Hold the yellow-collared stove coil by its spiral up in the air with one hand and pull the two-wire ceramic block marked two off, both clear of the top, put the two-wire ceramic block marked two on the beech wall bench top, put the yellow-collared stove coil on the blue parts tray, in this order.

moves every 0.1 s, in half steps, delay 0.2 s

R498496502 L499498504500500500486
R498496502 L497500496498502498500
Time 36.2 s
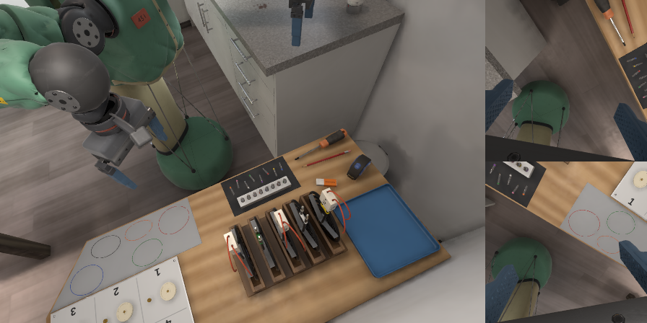C559 R435604315500600500463500407110e310523319 L524600404500600500463500407110e536597518

L496504488495504497472e499490492
L496512468493510493500e501468494
L495520450488514488486e498450488
L493532432483518482500e496438486
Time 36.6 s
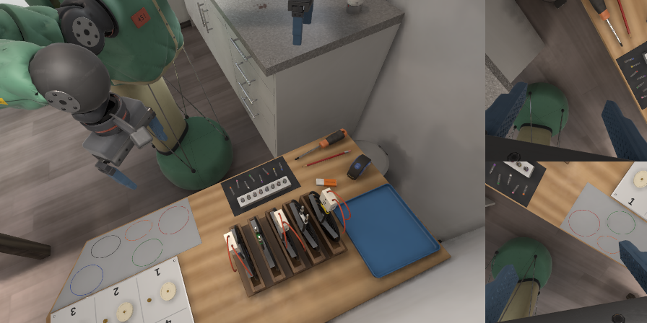C559 R435604315500600500463500407110e310522319 L524601402501600498461499408082e536596518

L491536419479522481486e494456475
L490540413477526479500e492490459
L489542409477526479500
L491540408477526477500
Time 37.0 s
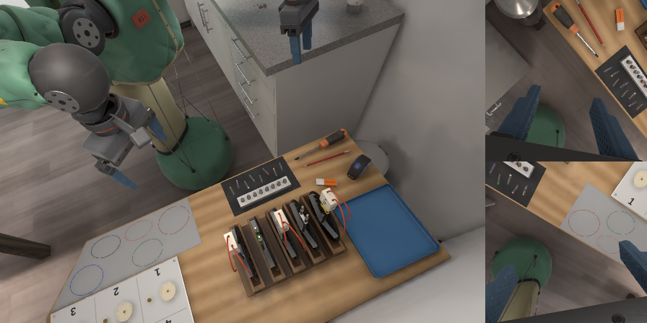C559 R435604315500600500463500407110e310523319 L522608386513598486448494415054e536584516

L489538409477526477500
L487540409477526477500
Re513504490 L488538411477526479500e487536451
Re514504488 L488538411477526479500e487536451
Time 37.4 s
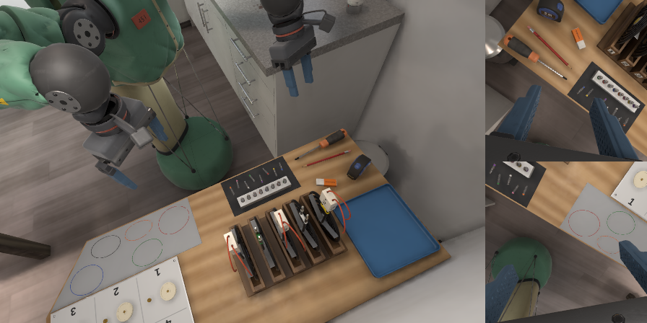C559 R435604315500600500463500407110e310523320 L521617367523592467432492427054e534589508

R499496504 L487538407477526477500e485538452
L488538411477524477500
L485538409477524479500
L488534415479524479500
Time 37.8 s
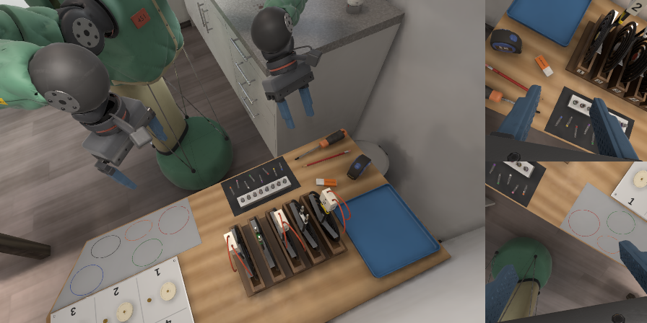C559 R435604315500600500463500407110e310523319 L518626347529581449418493443054e532595499

L487532423479522481500
L490522441482518484500e483536462
L490514459488512489500e486522470
L495504478493506493500e489516479
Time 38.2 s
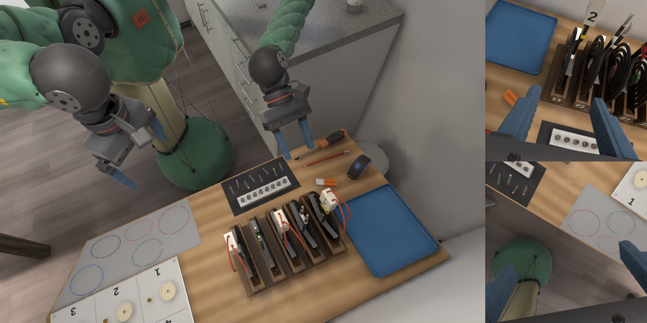C559 R435604315500600500463500407110e310523319 L516634329530568433410498457054e528604490

Le492514485
hold
hold
R498496502
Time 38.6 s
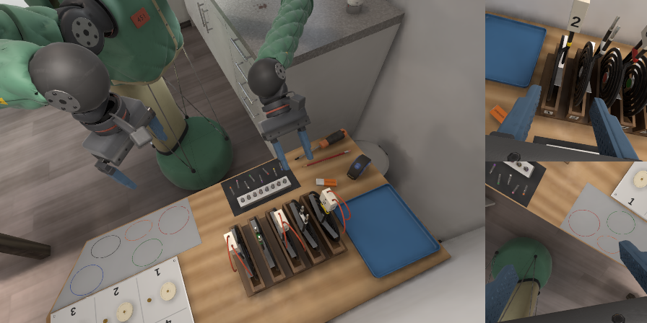C559 R435604315500600500463500407110e310522319 L515636325530564429408500461054e527607487

L498498502
hold
L497496505
hold
L499494504
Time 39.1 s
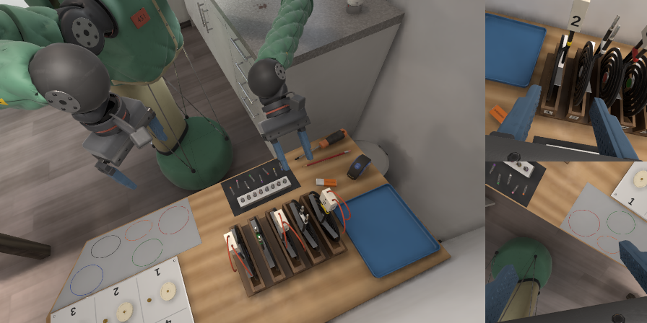C559 R435604315500600500463500407110e310523319 L515636325530564429408500461054e527607487

L499496504500502500500
hold
L500498502500500500482
L503502495
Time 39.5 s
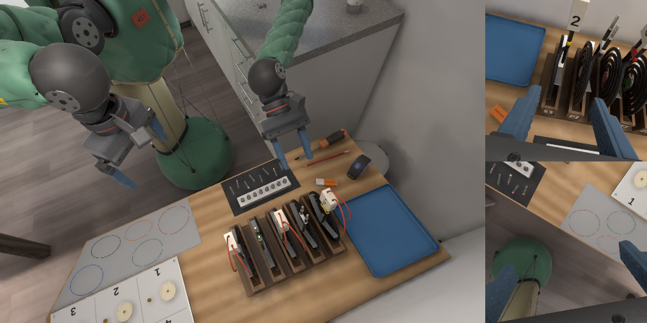C559 R435604315500600500463500407110e310523319 L515636325529564429408500462054e527607488

L511510488
L523524477
L534538467e483518466
L539546458
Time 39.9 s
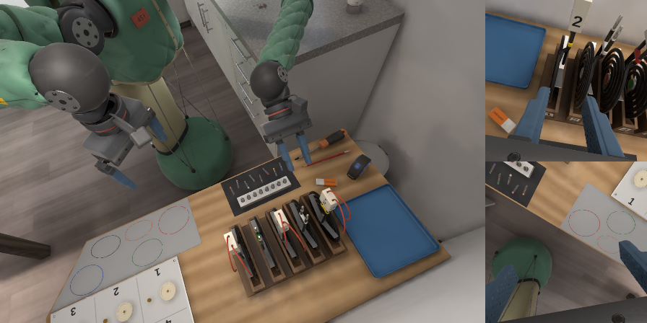C559 R435604315500600500463500407110e310523319 L517638323529564429408500462036e526607486

L540548452
L532548451
L526544452
L519538459
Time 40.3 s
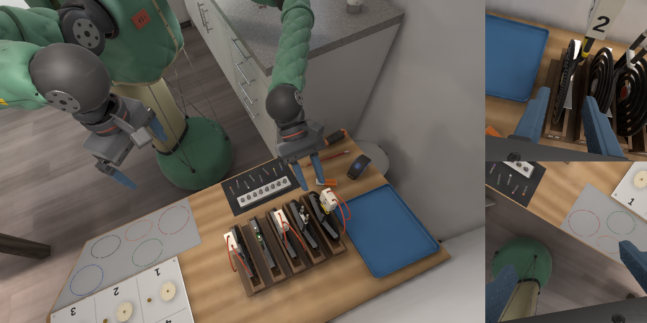C559 R435604315500600500463500407110e310523319 L525648313529565430408500462036e523612480

L514528468
L509518479
L507508489e482504472
L502502498
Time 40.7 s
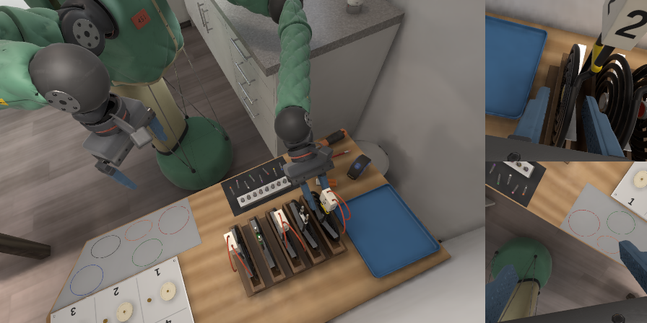C559 R435604315500600500463500407110e310523319 L529656304529565429408500462036e517616471

hold
hold
L498496502500500500464
hold
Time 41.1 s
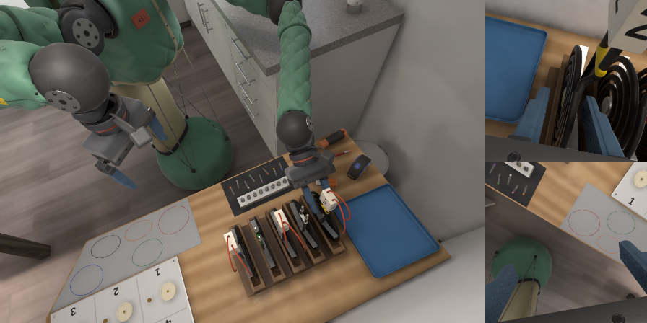C559 R435604315500600500463500407110e310523319 L530657303529564429408500462036e516616469

hold
L498496502
hold
hold
hold
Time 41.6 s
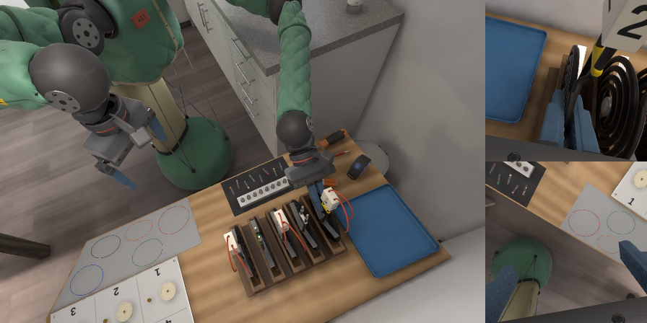C559 R435604315500600500463500407110e310523319 L530658303529565429408500462006e516616469

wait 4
L498494502
hold
hold
L499486504
L499476504
L499456504
